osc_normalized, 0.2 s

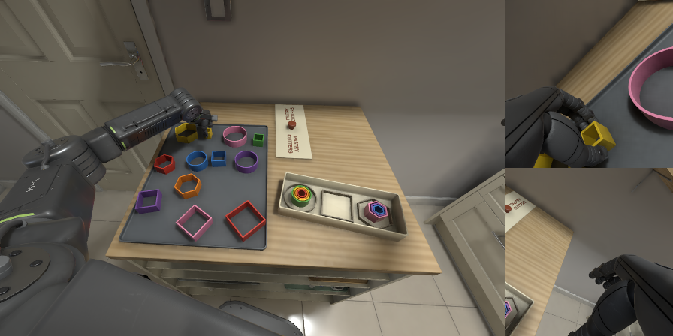R 466 -294 321, 0 0 -100, 100 0 0, 81, tips 13 -10 103, 18 89 104, 3 90 105, -11 90 102, -24 88 86. L 630 369 29, 0 0 -100, -97 -23 0, 23, tips 13 -20 105, 20 -56 106, 6 -56 106, -8 -34 55, -18 -33 50. Base. Head 18 51. Camera 126 24 530, 60 20 -77, 32 -95 0

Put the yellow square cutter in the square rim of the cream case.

[0.000, 0.000, 0.000, 0.000, 0.000, 0.000, -1.00, 0.000, 0.000, 0.000, 0.000, 0.000, 0.000, 0.000, 0.000, 0.000, 0.000, 0.000, 0.000, 0.000, 0.000, 0.000, 0.000, 0.000, 0.000, 0.000, 0.000, 0.000, 0.82, 0.003, -0.066, -0.023, -0.005, 0.009, -0.007, -0.002, 0.006, -0.013, 0.000, 0.000, -0.013, -0.003, 0.000, -0.008, 0.000, 0.000, 0.000, 0.000, 0.000]
